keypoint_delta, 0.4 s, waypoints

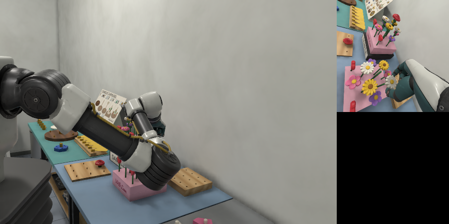R -53 388 1095, -1 100 0, 14 0 99, 20, tips 15 22 124, 15 70 125, 6 44 65, -10 42 58, -22 41 52. Base. Camera 587, 1 22 98, 100 -5 0

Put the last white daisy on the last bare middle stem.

R500504501502500514498499485t501508498i501491498m500500500r500500500l501499501 B500500500
